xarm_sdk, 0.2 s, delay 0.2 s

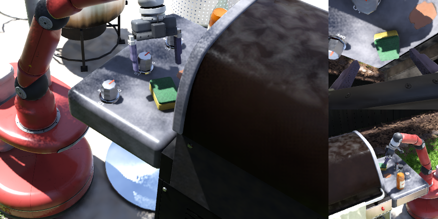R 555 54 959, 35 -24 -90, 56 83 -1, 110. Camera 1065 -716 1734, -36 59 -72, 81 58 7
arm.set_servo_cartesian([555.4, 53.7, 958.5, -179.5, 25.3, 146.2])
arm.set_gripper_position(850)

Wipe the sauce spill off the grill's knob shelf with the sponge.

arm.set_servo_cartesian([576.6, 54.3, 946.6, -179.8, 26.8, 144.5])
